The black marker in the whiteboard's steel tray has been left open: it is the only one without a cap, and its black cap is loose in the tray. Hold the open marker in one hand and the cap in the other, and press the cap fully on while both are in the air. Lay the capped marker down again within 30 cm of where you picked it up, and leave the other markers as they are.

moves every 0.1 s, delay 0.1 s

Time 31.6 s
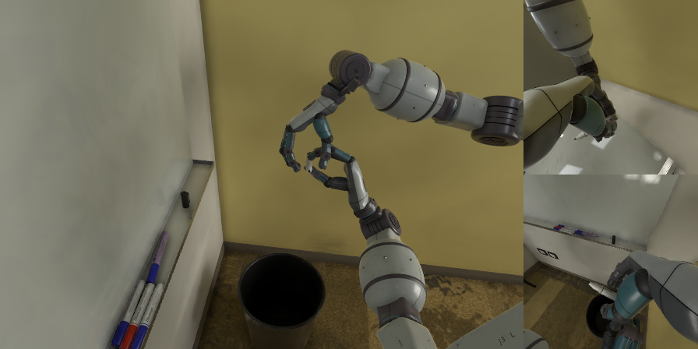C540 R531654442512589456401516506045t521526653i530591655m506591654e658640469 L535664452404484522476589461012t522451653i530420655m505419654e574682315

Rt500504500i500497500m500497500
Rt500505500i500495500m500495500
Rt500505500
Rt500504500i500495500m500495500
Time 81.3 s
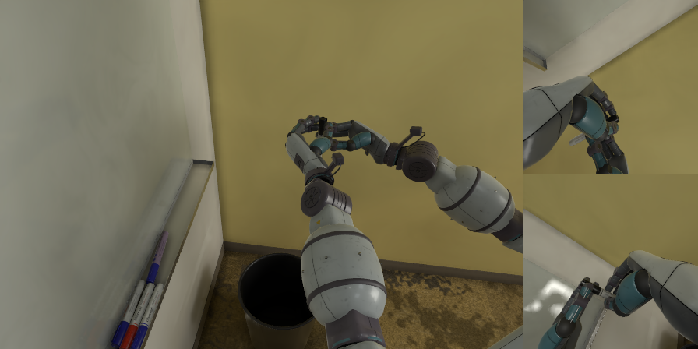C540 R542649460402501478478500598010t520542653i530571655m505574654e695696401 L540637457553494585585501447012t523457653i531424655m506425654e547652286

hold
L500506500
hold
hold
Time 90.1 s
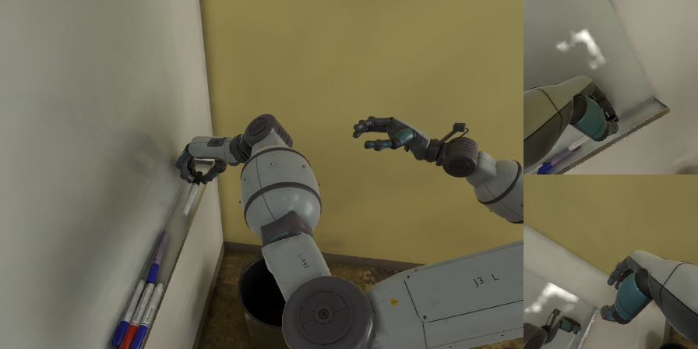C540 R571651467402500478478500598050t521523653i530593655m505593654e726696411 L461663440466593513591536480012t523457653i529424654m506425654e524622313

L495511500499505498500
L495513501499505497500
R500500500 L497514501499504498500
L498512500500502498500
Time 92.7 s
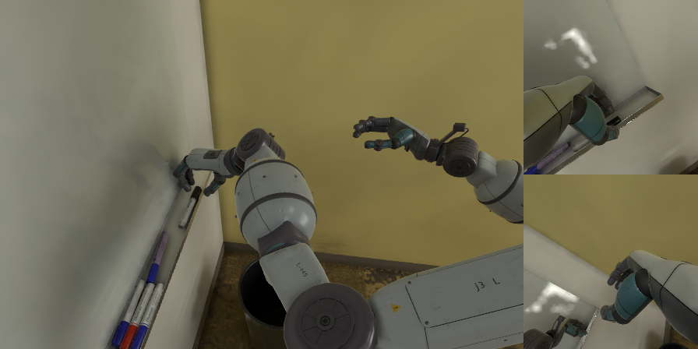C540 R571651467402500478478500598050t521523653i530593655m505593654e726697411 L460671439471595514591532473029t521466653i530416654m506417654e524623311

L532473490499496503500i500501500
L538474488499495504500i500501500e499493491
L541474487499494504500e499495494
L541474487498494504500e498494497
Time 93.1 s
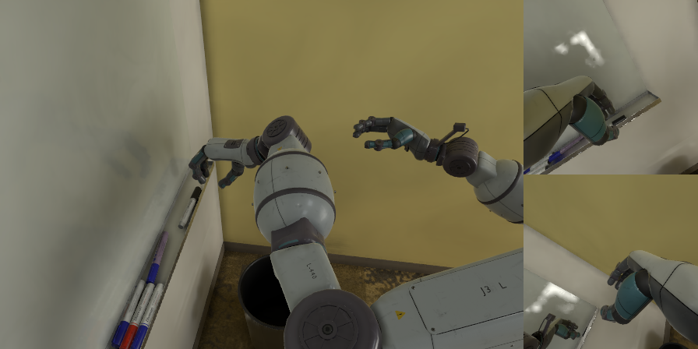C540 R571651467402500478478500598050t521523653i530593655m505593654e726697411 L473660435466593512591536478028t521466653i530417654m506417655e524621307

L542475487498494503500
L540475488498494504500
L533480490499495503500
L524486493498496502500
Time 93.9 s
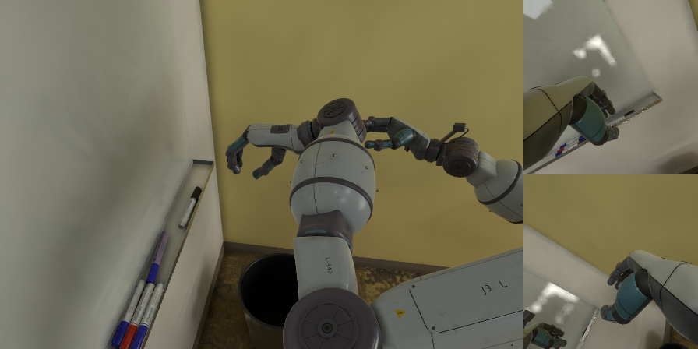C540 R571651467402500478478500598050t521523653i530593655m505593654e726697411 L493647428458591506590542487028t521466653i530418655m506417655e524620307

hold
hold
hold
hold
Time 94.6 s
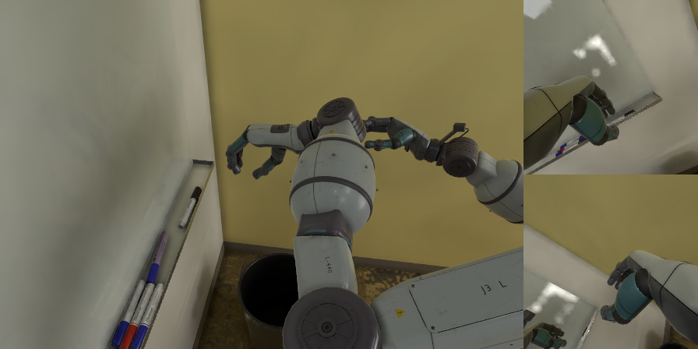C540 R571651467402500478478500598050t521523653i530593655m505593654e726697411 L493647428459591506590542486028t521466653i530418655m506417655e524620307

done
